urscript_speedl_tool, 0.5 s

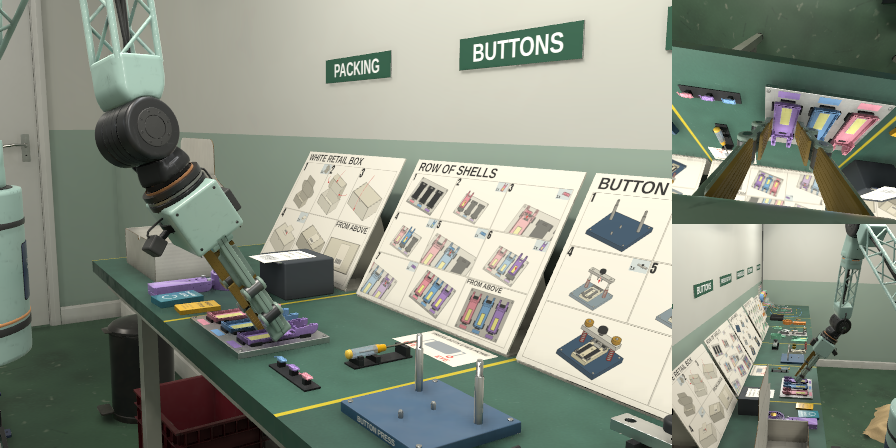R -108 298 1031, 47 84 27, -50 0 86, 47. Camera 1142, 0 15 99, 100 0 0

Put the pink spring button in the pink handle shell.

speedl(in_tool([-0.010, -0.002, -0.017, 0.00, 0.00, 0.00]), a=5)
rq_move(168)
